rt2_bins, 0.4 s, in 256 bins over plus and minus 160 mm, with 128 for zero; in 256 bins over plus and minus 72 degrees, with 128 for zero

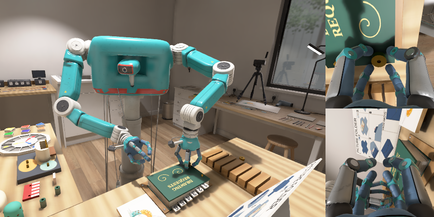R 499 38 109, 88 48 -3, -33 55 -77, 20, tips 0 -17 123, 17 0 123, 0 17 123, -17 0 123. L 474 217 54, -1 1 -100, -44 -90 -1, 36, tips 0 25 124, 24 0 124, 0 -24 123, -24 0 123. Base. Camera 1086 -28 477, -94 20 -29, 19 98 5

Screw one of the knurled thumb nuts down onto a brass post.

0 128 128 128 128 128 128 215 128 128 128 128 128 128 128 128 128 128 128 128 128 128 128 127 127 200 207 128 122 128 122 128 128 128 132 128 133 128 128 128 128 128
